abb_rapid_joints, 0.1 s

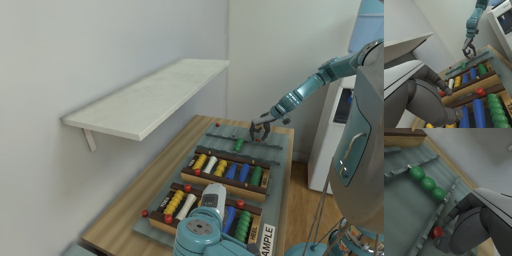R joints 39 67 -69 126 14 -60 74, 414 -274 51, 4 0 -100, 100 1 4, 17, tips 15 24 124, 15 69 126, 6 43 75. L joints 33 71 -38 97 134 -60 -73, 419 283 170, -2 -44 -90, -32 86 -41, 17, tips 15 -25 124, 16 -70 126, 6 -43 74. Torso joints 304. Base. Camera 315 623 618, 39 -77 -50, -91 -42 -6
T_ROB_R: MoveAbsJ [38.9,66.9,-68.9,126.3,13.7,-60.4,74.4], vmax, fine, tool0;
T_ROB_R: g_MoveTo 17.1;
T_ROB_R: Set_thumb [15.0,24.3,124.4];
T_ROB_R: Set_index [15.3,69.3,125.6];
T_ROB_R: Set_middle [6.1,43.5,74.6];
T_ROB_L: MoveAbsJ [33.4,71.3,-38.1,96.5,134.2,-60.5,-73.2], vmax, fine, tool0;
T_ROB_L: g_MoveTo 16.7;
T_ROB_L: Set_thumb [15.4,-24.6,124.5];
T_ROB_L: Set_index [15.7,-69.6,125.9];
T_ROB_L: Set_middle [6.2,-43.0,74.1];
Set_torso [303.7];
Set_base [0.0,0.0,0.0];

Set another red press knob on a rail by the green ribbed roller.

T_ROB_R: MoveAbsJ [37.8,65.9,-69.2,124.8,12.0,-59.8,75.3], vmax, fine, tool0;
T_ROB_R: g_MoveTo 17.5;
T_ROB_R: Set_thumb [15.3,23.9,124.0];
T_ROB_R: Set_index [15.5,69.2,125.3];
T_ROB_R: Set_middle [6.0,44.1,74.0];
T_ROB_L: g_MoveTo 17.0;
T_ROB_L: Set_thumb [15.6,-24.2,124.5];
T_ROB_L: Set_index [15.5,-69.7,125.9];
T_ROB_L: Set_middle [6.1,-43.1,74.3];
Set_base [-0.1,0.0,0.0];
